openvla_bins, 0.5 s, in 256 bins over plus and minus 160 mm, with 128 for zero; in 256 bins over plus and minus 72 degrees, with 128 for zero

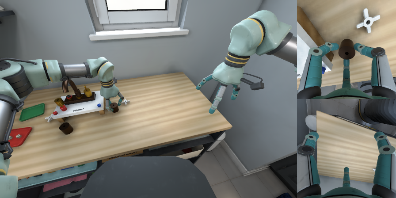R 277 -7 454, 0 73 69, -100 1 -1, 142, tips 0 -82 147, 71 41 147, -71 41 147. L -207 37 639, -3 73 68, 92 -24 30, 46, tips 0 30 147, 27 -16 146, -27 -16 147. Base. Camera 510, 0 -72 -69

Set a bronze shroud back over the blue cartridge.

128 128 128 128 128 128 255 128 128 128 128 128 128 128 128 128 128 128 128 128 129 129 43 128 121 125 119 134 124 137 133 123 128 128 128
